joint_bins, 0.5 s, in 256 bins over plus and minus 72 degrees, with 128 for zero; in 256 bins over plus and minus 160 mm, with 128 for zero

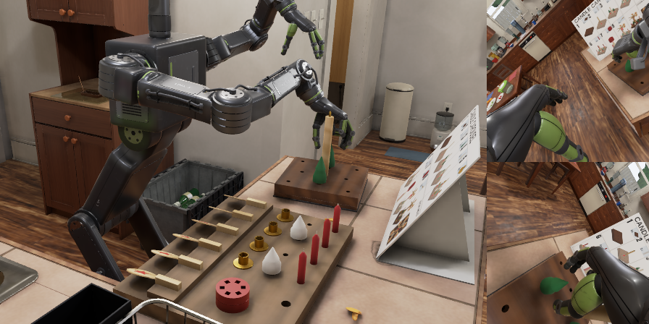R joints 82 4 -80 86 46 -84 49, 525 93 114, 9 -17 -98, 89 46 0, 58, tips 15 10 125, 23 83 126, 6 83 125, -10 40 66, -22 39 59. L joints 120 83 -71 125 96 -100 42, 340 341 321, 0 0 -100, -100 0 0, 96, tips 15 12 123, 21 -106 124, 4 -106 125, -13 -107 122, -28 -104 102. Torso joints 460. Base. Camera 813 -1186 563, -37 85 -37, 91 41 3

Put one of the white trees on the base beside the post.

144 133 140 129 145 118 119 153 128 128 128 128 128 128 128 128 128 128 128 128 128 128 128 128 128 128 128 128 128 128 255 128 128 128 128 128 128 128 128 128 128 128 128 128 128 128 129 128 128 128
